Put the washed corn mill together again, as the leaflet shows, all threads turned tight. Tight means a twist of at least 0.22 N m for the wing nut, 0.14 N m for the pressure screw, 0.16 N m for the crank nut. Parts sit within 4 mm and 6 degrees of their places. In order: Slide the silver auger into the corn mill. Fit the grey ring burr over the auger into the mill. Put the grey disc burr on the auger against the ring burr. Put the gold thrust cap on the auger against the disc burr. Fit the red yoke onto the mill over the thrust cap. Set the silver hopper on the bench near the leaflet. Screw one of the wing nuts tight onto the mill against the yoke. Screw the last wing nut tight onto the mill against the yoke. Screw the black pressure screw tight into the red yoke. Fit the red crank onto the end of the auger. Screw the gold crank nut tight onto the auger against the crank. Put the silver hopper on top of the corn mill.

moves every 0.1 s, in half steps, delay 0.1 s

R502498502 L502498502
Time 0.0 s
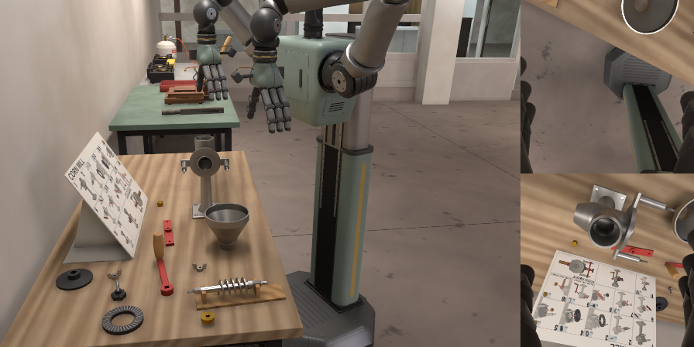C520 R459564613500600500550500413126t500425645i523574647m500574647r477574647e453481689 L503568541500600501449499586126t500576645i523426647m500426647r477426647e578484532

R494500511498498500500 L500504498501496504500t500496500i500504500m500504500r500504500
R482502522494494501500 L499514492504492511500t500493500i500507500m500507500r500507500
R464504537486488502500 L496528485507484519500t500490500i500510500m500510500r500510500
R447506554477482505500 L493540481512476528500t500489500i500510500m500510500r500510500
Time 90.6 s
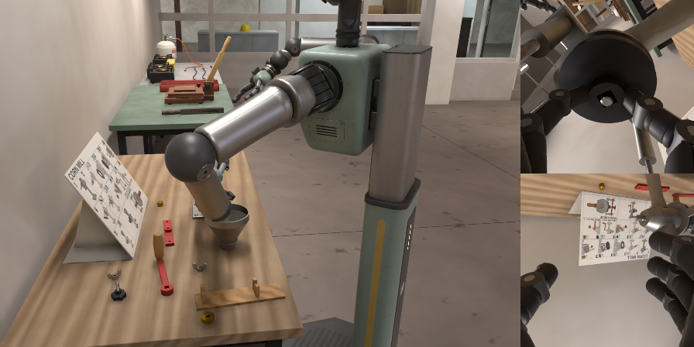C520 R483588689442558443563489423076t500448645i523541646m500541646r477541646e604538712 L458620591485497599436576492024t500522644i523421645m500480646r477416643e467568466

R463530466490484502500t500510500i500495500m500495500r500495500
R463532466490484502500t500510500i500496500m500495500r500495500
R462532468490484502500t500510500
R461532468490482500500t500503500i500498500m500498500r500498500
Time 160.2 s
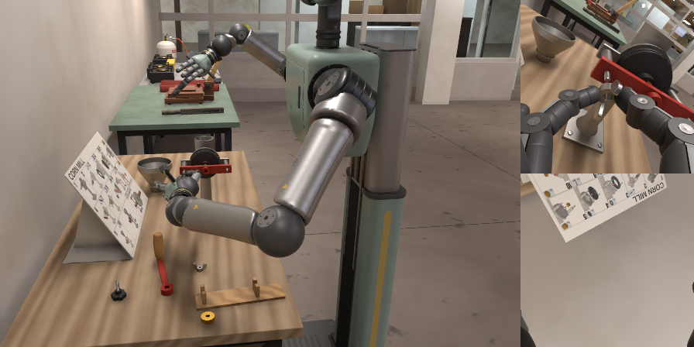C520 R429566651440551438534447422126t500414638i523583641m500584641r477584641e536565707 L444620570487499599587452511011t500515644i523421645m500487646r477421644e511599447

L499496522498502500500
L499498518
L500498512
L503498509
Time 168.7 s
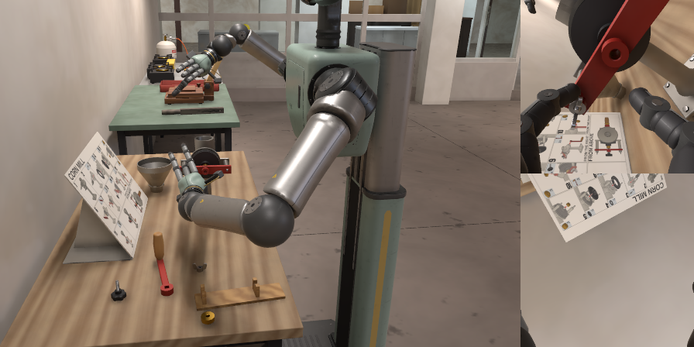C520 R429566651440551438534447422126t500414638i523583641m500584641r477584641e536565707 L452624576489505599555584502042t500528645i523399631m500468647r477401633e505593446

L500520498513500419500m500505499r500496496
L486510496513500419500m500506499
L473498494511500417500m500507499e494512513
L465490492511498417500m500505499e492508513
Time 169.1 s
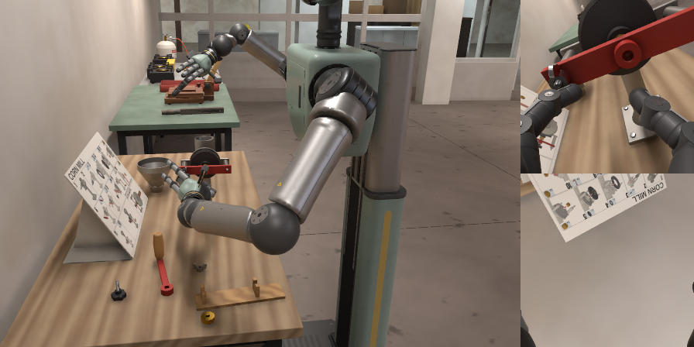C520 R429566651440551438534447422126t500414638i523583641m500584641r477584641e536565707 L452626576491501600593537508037t500528645i523399631m500474646r477402633e508598448

L464466496513496417500r500496496
L474454500511494429500t500499500i500498498m500499501
L486466502504494490500m500499501
L496486501493494556500t500494499i500500499m500507499r500497497
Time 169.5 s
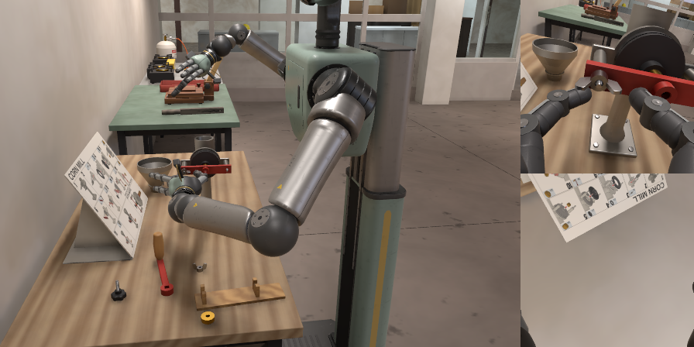C520 R429566651440551438534447422126t500414638i523583641m500584641r477584641e536565707 L445620576488500599598484512032t500528645i523399631m500479645r477402633e508600450

L496496499487496585500t500484495i500502502m500522492r500499499e487482494
L496498501486498589500t500481494i500505504m500526489r500502502
L500498502486500589500t500476490i500505504m500534481r500504503
L506498501486502589500t500484493i500507505m500527485r500505504
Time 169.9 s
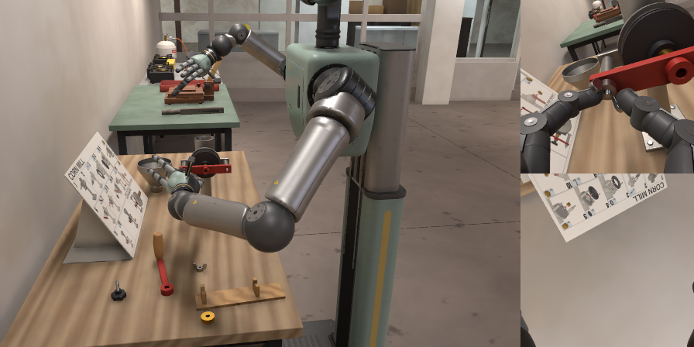C520 R429566651440551438534447422126t500414638i523583641m500584641r477584641e536565707 L443619576485500599589544513007t500515641i523404635m500490642r477405635e506597449

L506500499486502587500t500486493i500507505m500527483r500505504e483480495
L506502501486502589500t500490496i500506504m500524486r500505503
L506502501486500589500t500492496i500505503m500521488r500503502
L504502501486500589500t500494497i500504502m500518490
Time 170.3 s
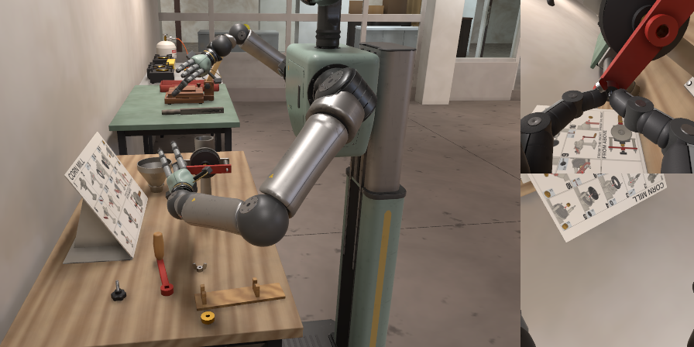C520 R429566651440551438534447422126t500414638i523583641m500584641r477584641e536565707 L443619576486500599542591506001t500511640i523411640m500492642r477412640e503594448

L504502501486502587500t500495498i500504502m500516491e482478497
L504502499486500587500t500497499i500504502m500514493
L502502498486500589500i500505502m500512493
L502502500486500589500t500495499i500505502m500515493
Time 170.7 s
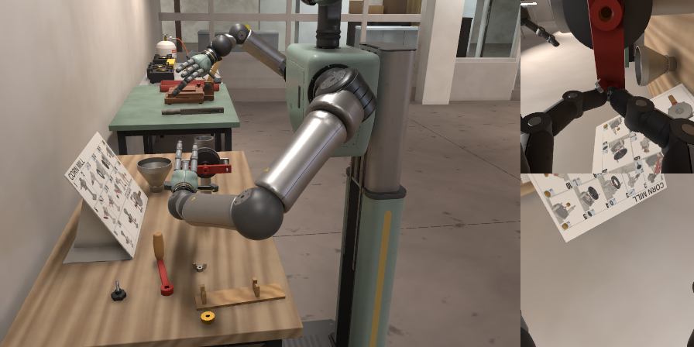C520 R429566651440551438534447422126t500414638i523583641m500584641r477584641e536565707 L444619576486499599477597497002t500512640i523416642m500492642r477413642e500590448

L500502500486500589500t500492498i500504502m500517492e482480501
L500502500486500589500i500504502m500516493
L500500500484500589500t500494498m500515493r500498499
L500500500486500591500t500496499m500512495
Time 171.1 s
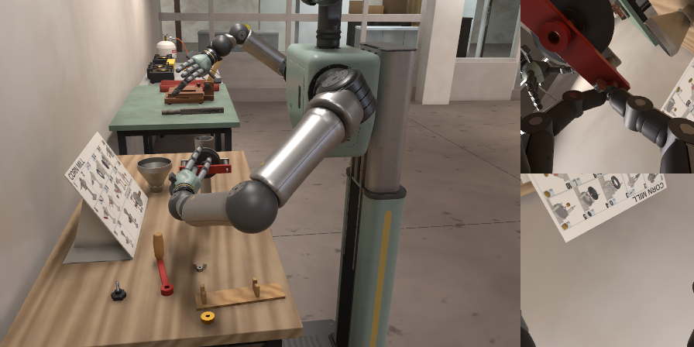C520 R429566651440551438534447422126t500414638i523583641m500584641r477584641e536565707 L444619576486500599422562489002t500511641i523421645m500492643r477413641e498586447

L498498502486500591500t500498500m500509496
L498498502486500591500t500500501m500507498e479478505
L498496502486500593500t500502501m500505498
L498494502486500589500t500503501m500503499
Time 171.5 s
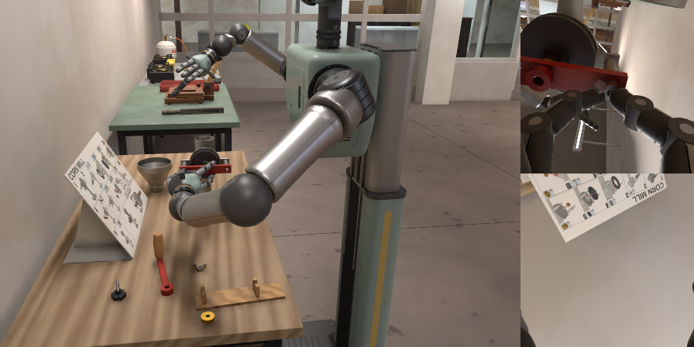C520 R429566651440551439534447422126t500414638i523583641m500584641r477584641e536565707 L444620576486500599401501486004t500512642i523422645m500490644r477412640e495583448

L497494504491500559500t500504502i500499499m500501500r500499499
Lt500505502i500495498m500500501r500497498
Li500493497m500501500
Li500493496m500501500
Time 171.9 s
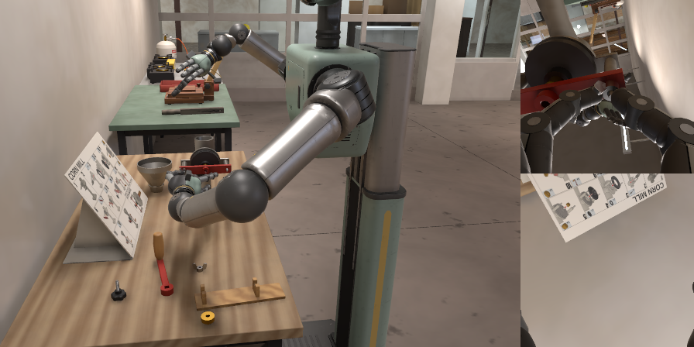C520 R429566651440551438534447422126t500414638i523583641m500584641r477584641e536565707 L444621576486500599405470487007t500513642i523420644m500488645r477410639e493581448

L497490504500500500500t500505502i500495497m500501500r500498498
L497490504506500464500t500506502i500493496m500499500r500496497
L499490504510498433500t500507503i500488492m500495501e506510501
L499492504508498447500t500509503i500487491m500493501r500488490
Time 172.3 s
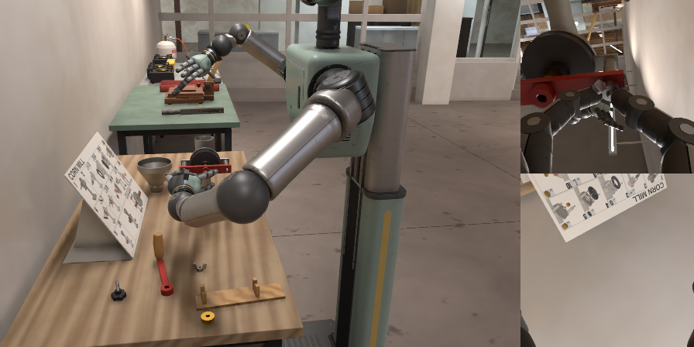C520 R429566651440551438534447422126t500414638i523583641m500584641r477584641e536565707 L444620576486500599402489486008t500513642i523412640m500488645r477408638e494581448

Li500487490r500491492
L502500498t500504501m500496501
hold
Lt500501500r500498498
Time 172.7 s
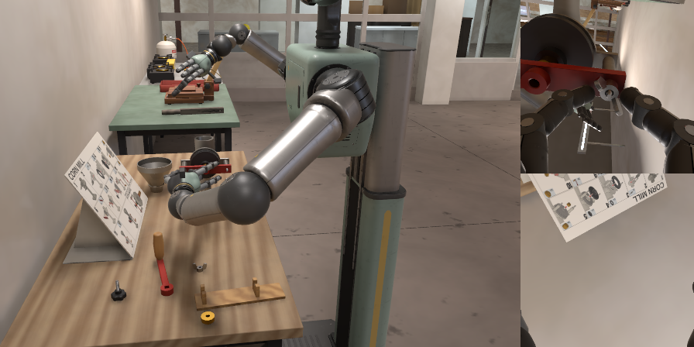C520 R429566651440551438534447422126t500414638i523583641m500584641r477584641e536565707 L444619577486500599401505486022t500521645i523398630m500481646r477402634e494582448

hold
L504498490
L506498477
L508498463
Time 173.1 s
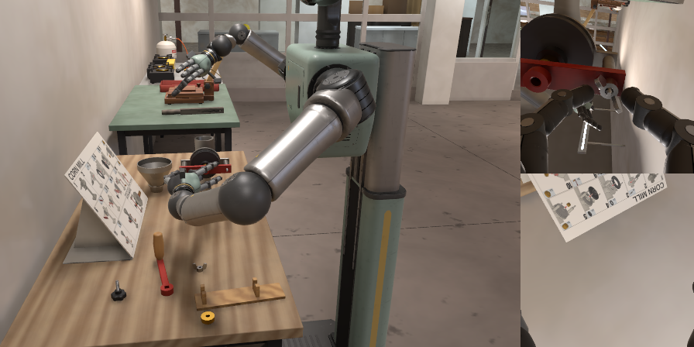C520 R429566651440551438534447422126t500414638i523583641m500584641r477584641e536565707 L444619575486500599401505486023t500521645i523397629m500481647r477404635e495582447

L510498451
L512498449494498497500t500504500m500496500
L512500451481494489500t500506500m500493500
L514502452469488481500
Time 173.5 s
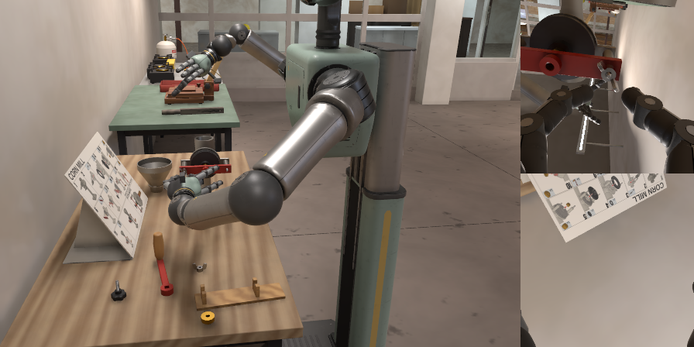C520 R429566651440551438534447422126t500414638i523583641m500584641r477584641e536565707 L445620565484504599402506484026t500523645i523397629m500479647r477404635e500579441

L518506452461484476500e527432458
L522508453458478471500
L521512455456474469500
L521516459457472467500
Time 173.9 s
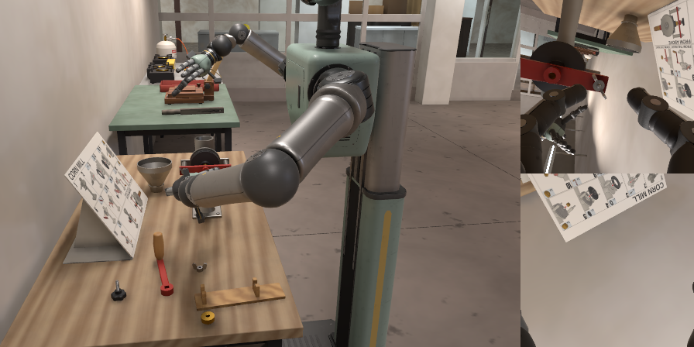C520 R429566651440551438534447422126t500414638i523583641m500584641r477584641e536565707 L449622555475537590407518467035t500527645i523397629m500474647r477404635e506566432

L520516463459468465500
L520518463463464464500
L520520463465464464500e463456518
L518520464465462464500
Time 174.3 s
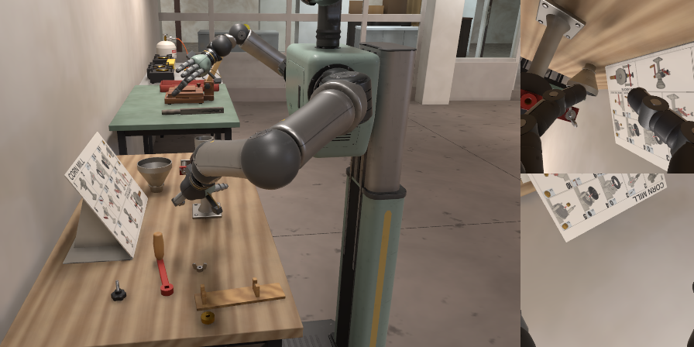C520 R429566651440551438534447422126t500414638i523583641m500584641r477584641e536565707 L453627546469567567425526439035t500527645i523397629m500474647r477404635e506557431

L516520464467460465500
L516520462469458465500
L515522458469456465500
L515524456471456465500
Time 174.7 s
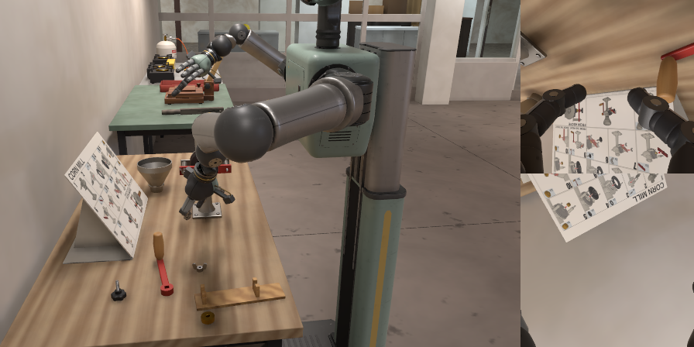C520 R429566651440551439534447422126t500414638i523583641m500584641r477584641e536565707 L456632537473588539454524414036t500527645i523397629m500474647r477404635e495548438

L516528452471458465500e445466556
L512534449471460465500e449480557
L510542449471462467500e456500548
L508554459476470472500e463516543
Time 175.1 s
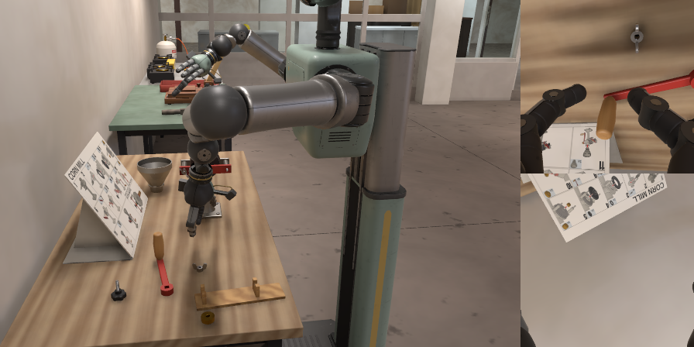C520 R429566651440551438534447422126t500414638i523583641m500584641r477584641e536565707 L458639526489599512488511401036t500527645i523397629m500474647r477404635e483542449

L506564475483480481500e468526539
L502558488491488491500
L501544496
L502528498498500500500
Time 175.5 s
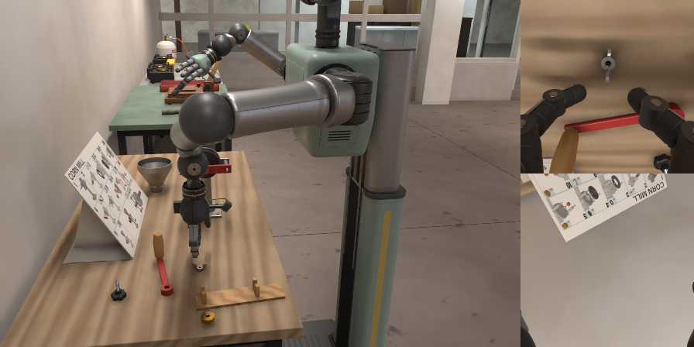C520 R429566651440551438534447422126t500414638i523583641m500584641r477584641e536565707 L459652521500600500502500400036t500527645i523397629m500474647r477404635e477546456

hold
hold
hold
hold
L504508499t500497500m500504500r500493494
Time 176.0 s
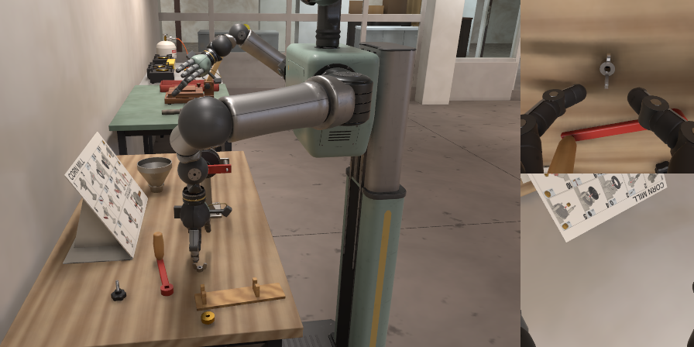C520 R429566651440551438534447422126t500414638i523583641m500584641r477584641e536565707 L459654521500600499502499400036t500527645i523397629m500474647r477404635e476549458

L508518499502498500500t500498500i500501501m500504499
L508530501t500495499i500504503m500509498r500496496
L506538499500498500500t500498500i500501500m500502500r500496496
L506538499t500498500m500503500r500497497
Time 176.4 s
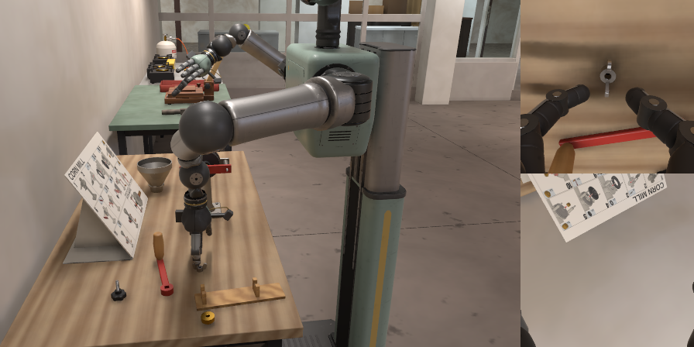C520 R429566651440551438534447422126t500414638i523583641m500584641r477584641e536565707 L460658521500600500503500400029t500525645i523398630m500478646r477400632e477552458

L504530501t500495499i500502502m500507498r500498498
L502520500t500500501i500499500m500498501r500496496
L502510498i500499500
L502504498t500502501i500498498r500496496
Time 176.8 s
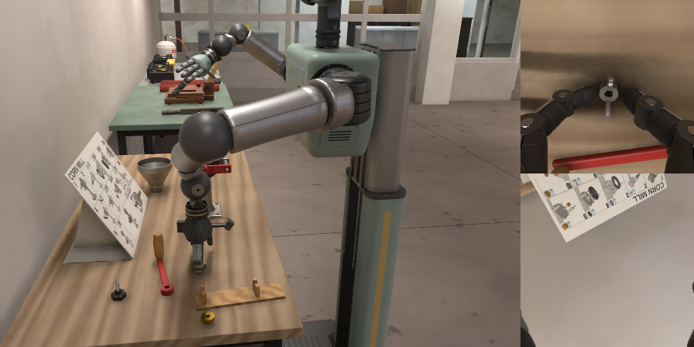C520 R429566651440551438534447422126t500414638i523583641m500584641r477584641e536565707 L460665521501600500503500400021t500522644i523400631m500483645r477402634e476556459

hold
hold
Lt500502500
Li500498498m500497500
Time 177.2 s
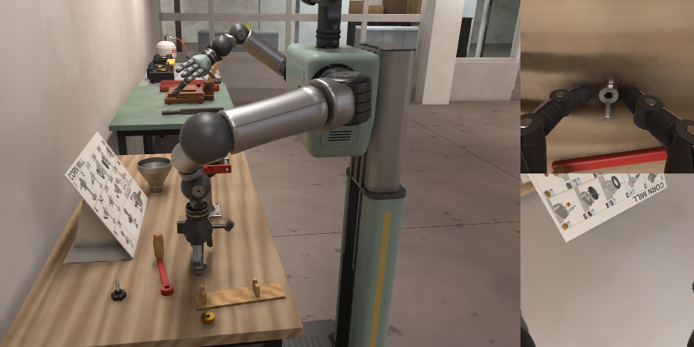C520 R429566651440551438534447422126t500414638i523583641m500584641r477584641e536565707 L460665521500600500503500400025t500522645i523401633m500480646r477403634e476556459

Lr500496497
L505500497t500500501i500496496m500500501r500495495
Lt500497501m500503501
hold
Lt500495500m500505500
Lt500494500m500506500
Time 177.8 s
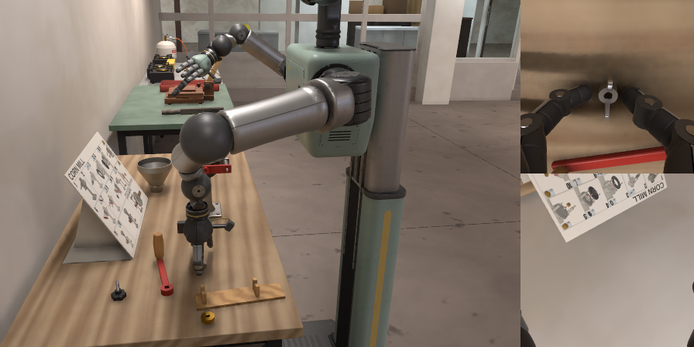C520 R429566651440551438534447422126t500414638i523583641m500584641r477584641e536565707 L461665521500600500503500400024t500522645i523402633m500480647r477402633e476556459

Lt500494500m500506500
Lt500494500m500506500
Lt500494500m500506500
Lt500497499m500505498
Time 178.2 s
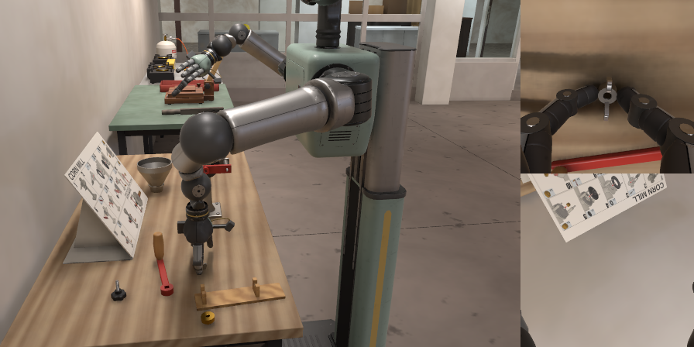C520 R429566651440551438534447422126t500414638i523583641m500584641r477584641e536565707 L461665521500600500503500400015t500517645i523402633m500485647r477402633e476556459

Lt500494497i500497498m500510496r500498498
Lt500490495i500501501m500515493r500501501
Li500505503m500515493r500504503
Lt500490496i500507506m500515494r500505504
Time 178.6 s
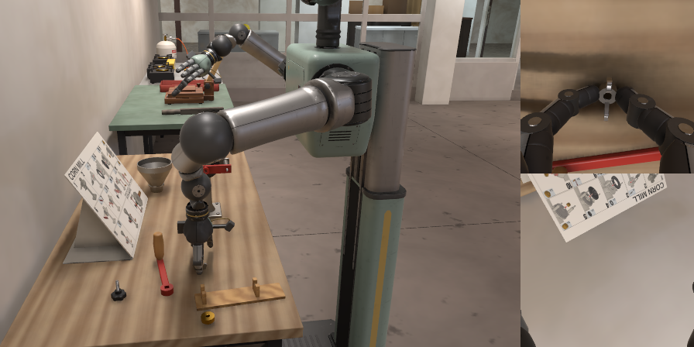C520 R429566651440551438534447422126t500414638i523583641m500584641r477584641e536565707 L461665521500600500503500400012t500516645i523401633m500486647r477403634e476556459

Li500506505r500505504
Li500507504r500506504
Lr500504502
Li500503502r500502502
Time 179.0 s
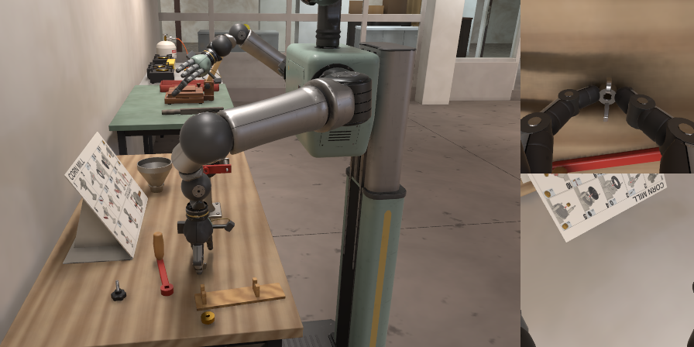C520 R429566651440551438534447422126t500414638i523583641m500584641r477584641e536565707 L461665521500600500503500400011t500516645i523408638m500487646r477409639e476556459

L502498498m500515494r500504502
L502486498r500506503
L502468500e498476498
L504454503r500505503e499468496
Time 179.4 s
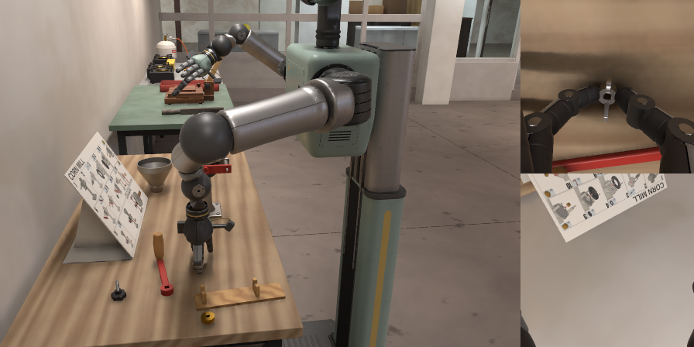C520 R429566651440551438534447422126t500414638i523583641m500584641r477584641e536565707 L461664521500600500503500400012t500516645i523414642m500486647r477414641e476556458

L509448507502500498500r500505502e501470496
L515452531511498496500e503482494
L522460554517498493500e500490498
L527464563522500489500r500502501e497498504
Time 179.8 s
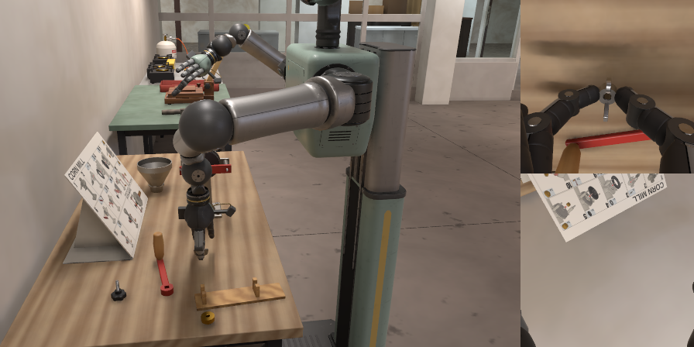C520 R429566651440551438534447422126t500414638i523583641m500584641r477584641e536565707 L462654525502600503504503400012t500516645i523414642m500486647r477421644e477550457

L526462565522502489500e500500500
L521470550515500494500e497500504
L517480531509500497500e495500507
L510488516e497500504
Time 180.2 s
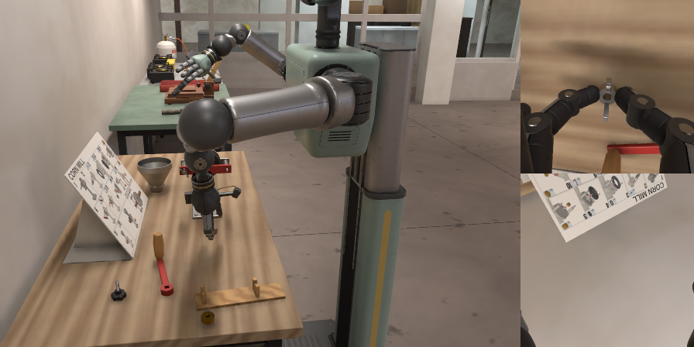C520 R429566651440551438534447422126t500414638i523583641m500584641r477584641e536565707 L467647538508598517504517402012t500516645i523414642m500487647r477422645e476549458

L504496503502500498500e497500504
hold
hold
L502502498
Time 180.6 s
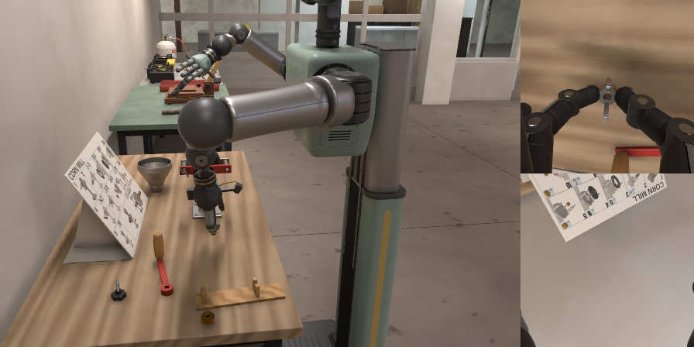C520 R429566651440551438534447422126t500414638i523583641m500584641r477584641e537565707 L468645540509598519505518402012t500516645i523414642m500487647r477423645e476549458

hold
L500498500
hold
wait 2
B499500503
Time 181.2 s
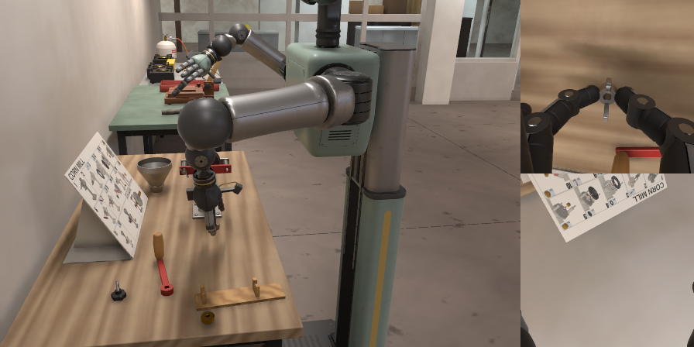C520 R429566651440551438534447422126t500414638i523583641m500584641r477584641e537565707 L468646540509598519505519402012t500516645i523414642m500487647r477423645e476549458

B498500512
B496501525
B494501538
B493502550
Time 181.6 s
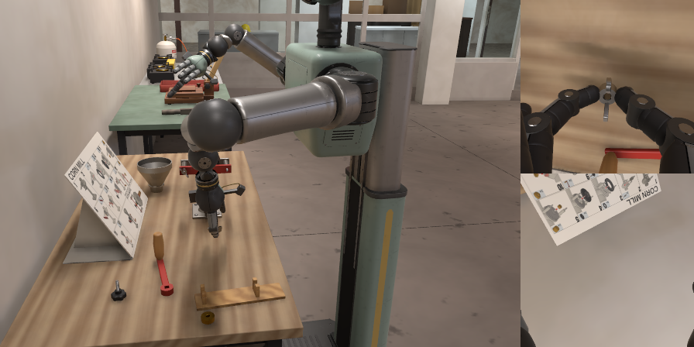C520 R426566644443551435538447424126t500414638i523583641m500584641r477584641e532565706 L471646536508598519510518402012t500516645i523414642m500487647r477423645e481549455

B491502560
B490502566
B489502571
B489502575
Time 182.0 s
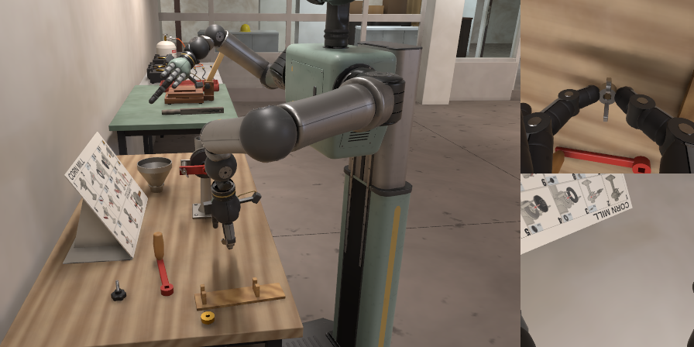C520 R418566618456551426552447433126t500414638i523583641m500584641r477584641e512565700 L482646519505598521528519406012t500516645i523414642m500487647r477423645e505549443

B488502574
B489502572
B490502567
B491501560
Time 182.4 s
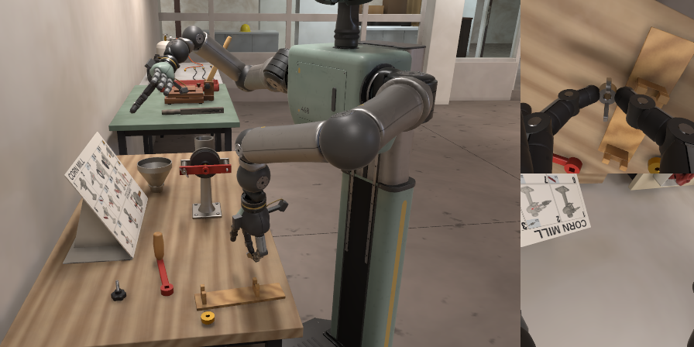C520 R415566586474551418565447446126t500414638i523583641m500584641r477584641e489565686 L500645504500598521548519414012t500516645i523414642m500487647r477423645e539549435

L500500500 B492501550
B494501539
B496501526
B498501513
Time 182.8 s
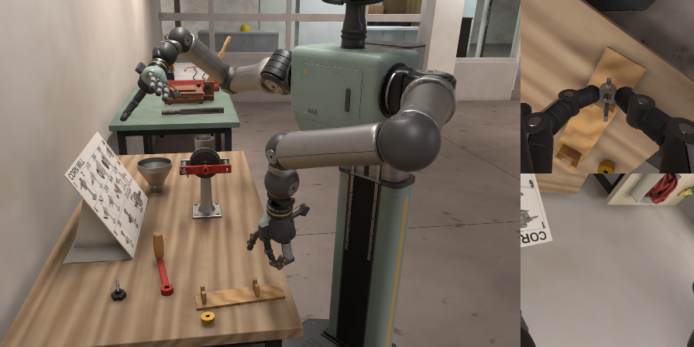C520 R417566566485551415572447456126t500414638i523583641m500584641r477584641e474565674 L512646497497598521559519422012t500516645i523414642m500487647r477423645e563549434

hold
hold
L496494514502492500500
L491488531504484499500
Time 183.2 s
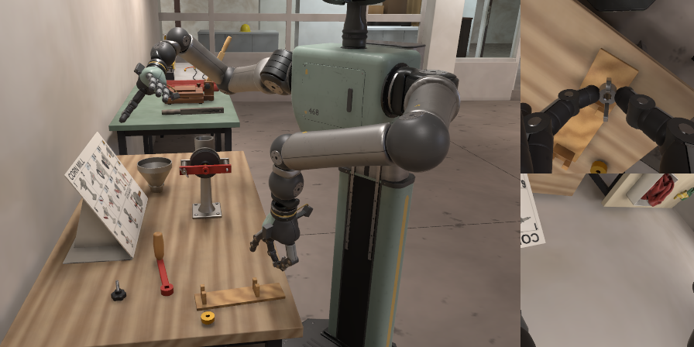C520 R417566564487551415573447456126t500414638i523583641m500584641r477584641e473565672 L513646496497598521561519423012t500516645i523414642m500487647r477423645e567549434

L488480549509472497500
L488474561515462496500
L489468571521452497500
L490466575525446496500
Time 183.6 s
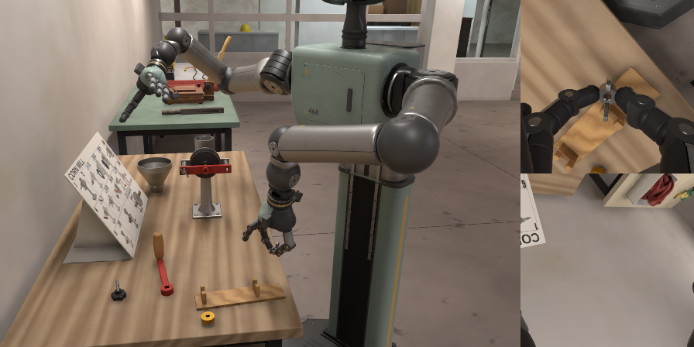C520 R417566564486551415573447456126t500414638i523583641m500584641r477584641e473565672 L510641508493596528578523441012t500516645i523414642m500487647r477423645e563551435

L488466575530446492500
L485466571535448493500e510526500
L480466566540450492500
L474466561542454488500
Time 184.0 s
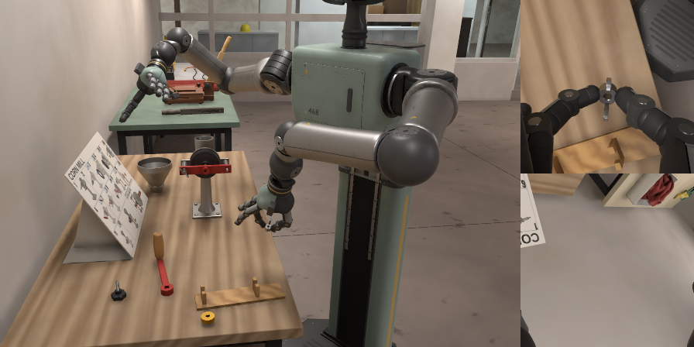C520 R417566564486551415573447456126t500414638i523583641m500584641r477584641e473565672 L506633524484588545595527483012t500516645i523414642m500486647r477423645e564556435

L469470556547460487500
L463472553551462486500
L460474550553468484500
L458476550553474482500
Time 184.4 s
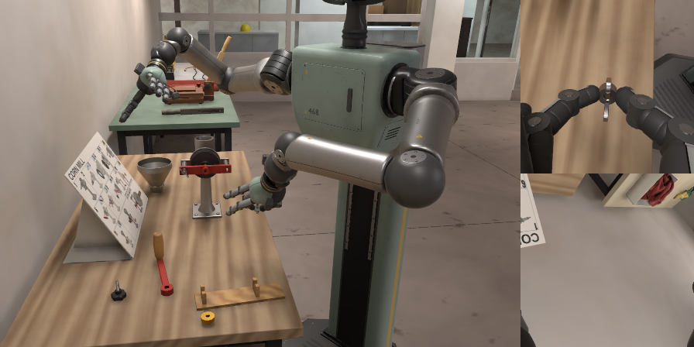C520 R417566564486551415573447456126t500414638i523583641m500584641r477584641e473565672 L498627537476570567597514520012t500516645i523414642m500487647r477423645e568567436

L456480550556480480500
L456484552556484478500e495566530
L455486554558490477500e486568538
L455486556558494477500e476570549
